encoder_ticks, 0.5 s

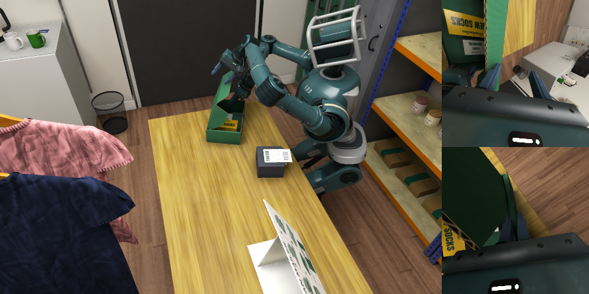R joints 92 33 -90 120 59 -87 86, 472 -78 863, 56 2 -83, 4 -100 0, 9. L joints 131 20 -99 95 -87 82 -15, 504 32 1080, 61 0 -79, 79 0 61, 61. Torso joints 249. Base. Camera 270 1274 1884, 14 -70 -70, -98 -17 -2
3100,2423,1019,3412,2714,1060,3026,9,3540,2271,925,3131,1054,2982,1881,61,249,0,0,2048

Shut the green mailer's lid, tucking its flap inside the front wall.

3100,2422,1020,3404,2722,1058,3024,7,3452,2230,943,2976,1217,3071,1758,62,249,0,0,2048
